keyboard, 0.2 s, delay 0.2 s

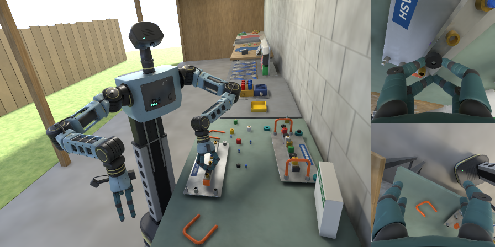R -281 577 626, 1 100 0, -26 0 97, 112, tips 18 -65 131, 19 65 131, -19 65 131, -19 -65 131. L 33 679 916, 10 95 -29, 94 0 33, 24, tips 18 21 130, 19 -19 130, -19 -5 125, -19 6 125. Base. Camera 1607, -5 43 90, 99 12 0

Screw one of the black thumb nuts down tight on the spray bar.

L> a6 f1 e21 x15
